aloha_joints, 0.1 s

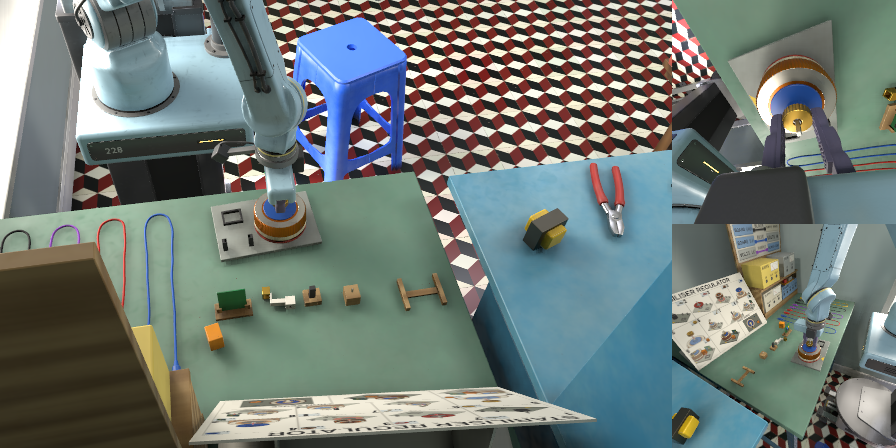R joints -27 35 14 130 -34 20 -27, 361 237 79, 0 0 -100, 100 -3 0, 28. Torso joints 530. Base. Camera 1067 154 875, -61 16 -78, 20 98 5
[-0.468, 0.617, 0.247, 2.275, -0.593, 0.342, -0.465, 0.38, 0.530, 0.000, 0.000, 0.000]

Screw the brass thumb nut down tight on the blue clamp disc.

[-0.560, 0.615, 0.150, 2.255, -0.398, 0.333, -0.148, 0.01, 0.530, 0.000, 0.000, 0.000]
